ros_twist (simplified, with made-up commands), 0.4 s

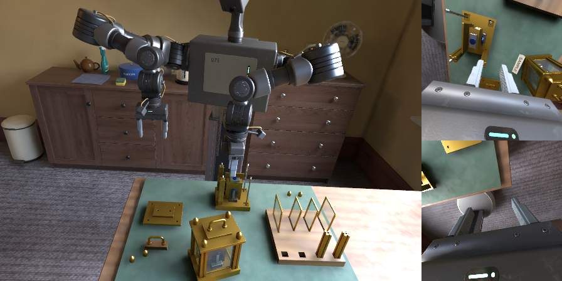R 399 -240 238, 0 0 -100, 20 -98 0, 80. L 494 81 208, 0 1 -100, 98 21 0, 35. Base. Camera 1280 122 765, -86 -13 -50, -19 98 7

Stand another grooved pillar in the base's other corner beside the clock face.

right_twist: {linear: {x: 0.000, y: 0.000, z: 0.000}, angular: {x: 0.00, y: 0.00, z: 0.00}}
right_gripper: {position: 0.080}
left_twist: {linear: {x: 0.102, y: 0.230, z: 0.019}, angular: {x: 0.00, y: 0.00, z: 0.00}}
left_gripper: {position: 0.036}
cmd_vel: {linear: {x: 0.000, y: 0.000}, angular: {z: 0.000}}
